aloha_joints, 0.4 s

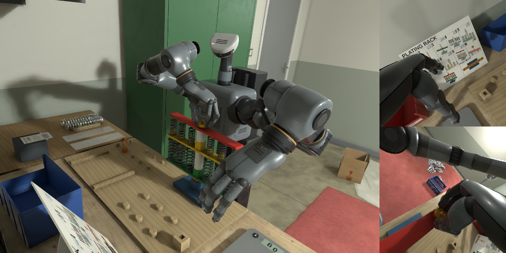R joints 107 18 -53 80 123 -79 -30, 378 236 1197, 0 0 -100, -53 85 0, 27, tips 17 26 123, 26 70 124, 6 68 124, -13 40 66. L joints 36 88 -1 78 98 -85 6, 560 533 1173, 0 -26 -97, -100 1 0, 96, tips 17 13 122, 29 -106 123, 6 -107 125, -18 -107 121. Torso joints 620. Camera 898 809 1486, -59 -72 -38, -79 61 6
[0.622, 1.540, -0.024, 1.367, 1.709, -1.478, 0.101, 1.00, 0.017, 0.013, 0.122, 0.029, -0.106, 0.123, 0.006, -0.107, 0.125, -0.018, -0.107, 0.121, 1.872, 0.314, -0.925, 1.399, 2.149, -1.385, -0.526, 0.28, 0.017, 0.026, 0.123, 0.026, 0.070, 0.124, 0.006, 0.068, 0.124, -0.013, 0.040, 0.066, 0.620]

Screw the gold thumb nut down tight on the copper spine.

[0.623, 1.540, -0.025, 1.367, 1.709, -1.478, 0.102, 1.00, 0.017, 0.013, 0.122, 0.029, -0.106, 0.123, 0.006, -0.107, 0.125, -0.018, -0.107, 0.121, 1.872, 0.313, -0.925, 1.399, 2.149, -1.384, -0.526, 0.32, 0.017, 0.023, 0.124, 0.026, 0.071, 0.125, 0.006, 0.070, 0.125, -0.013, 0.041, 0.066, 0.620]
